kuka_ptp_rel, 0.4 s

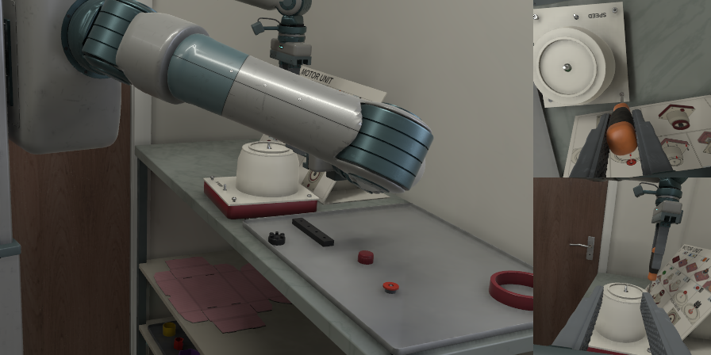R joints 63 67 -90 115 5 30 -122, 520 -138 198, 19 98 -5, 98 -19 0, 50. L joints 105 24 -108 86 104 -79 47, 669 112 203, 0 0 -100, 20 98 0, 29. Torso joints 767. Base. Camera -430 -1273 554, 58 76 -28, 81 -59 5

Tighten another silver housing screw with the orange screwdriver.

R: PTP_REL {A1 -0.13, A2 -0.05, A3 0.02, A4 -0.09, A5 0.02, A6 0.05, A7 -0.12}
L: PTP_REL {A1 2.27, A2 -0.83, A3 -4.08, A4 0.09, A5 2.59, A6 2.77, A7 45.03}
L: GRIP(18.6)
SET_torso({t1 1.0})
